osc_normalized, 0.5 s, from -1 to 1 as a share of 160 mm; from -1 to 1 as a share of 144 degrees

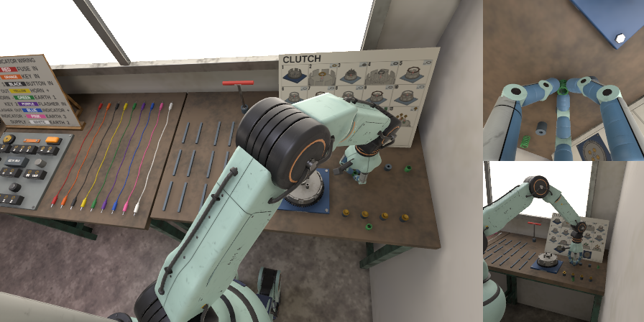R 407 -376 21, 0 0 -100, 98 17 0, 11, tips 0 -14 146, 11 6 146, -11 6 147. Base. Camera 21 -212 810, 45 23 -87, 15 -97 -18

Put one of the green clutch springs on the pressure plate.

[-0.022, 0.068, 0.062, 0.000, 0.000, 0.000, 1.00, 0.000, 0.000, 0.000, 0.000, 0.000, 0.000, 0.000, 0.000, 0.000, 0.000, 0.000, 0.000]
